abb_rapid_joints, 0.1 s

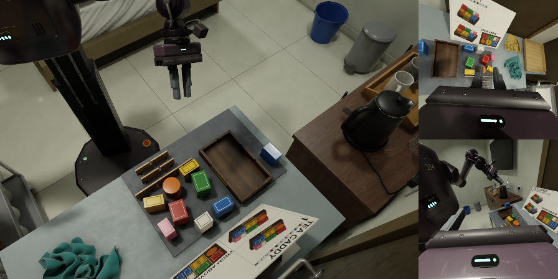R joints 38 96 -56 136 -3 52 -104, 320 -97 476, -8 99 -7, 99 7 -11, 110. L joints 137 118 -103 144 -84 -2 -39, 387 354 434, 66 -12 -74, 25 -90 36, 21. Torso joints 897. Base. Camera 845 272 1015, -46 16 -87, 29 96 2
T_ROB_R: MoveAbsJ [37.8,96.3,-55.7,136.2,-2.9,52.2,-104.2], vmax, fine, tool0;
T_ROB_R: g_MoveTo 110.0;
T_ROB_L: MoveAbsJ [137.0,117.6,-103.5,143.8,-83.9,-2.5,-38.5], vmax, fine, tool0;
T_ROB_L: g_MoveTo 21.2;
Set_torso [897.0];
Set_base [0.0,0.0,0.0];

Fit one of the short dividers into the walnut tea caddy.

T_ROB_R: MoveAbsJ [37.9,96.4,-55.7,136.3,-2.8,52.3,-104.0], vmax, fine, tool0;
T_ROB_L: MoveAbsJ [138.8,121.6,-109.0,143.9,-82.5,-4.2,-47.2], vmax, fine, tool0;
Set_base [-0.1,0.0,0.0];
